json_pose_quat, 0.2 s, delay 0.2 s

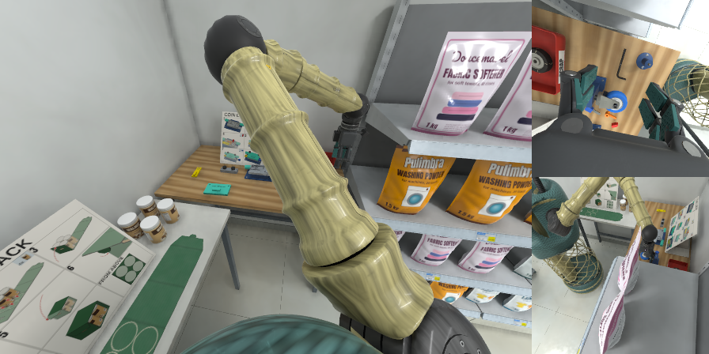R 528 -655 179, 0 -1 -100, -74 68 0, 80. Base. Head -30 38. Camera 125 -44 601, 68 -40 -62, -51 -86 0
{"arm": {"position": [0.528, -0.655, 0.179], "rotation": [0.002, 0.403, -0.915, 0.002], "gripper": 0.080}, "base": [0.000, 0.000, 0.000], "head": [-0.532, 0.663]}

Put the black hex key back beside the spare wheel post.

{"done": true}
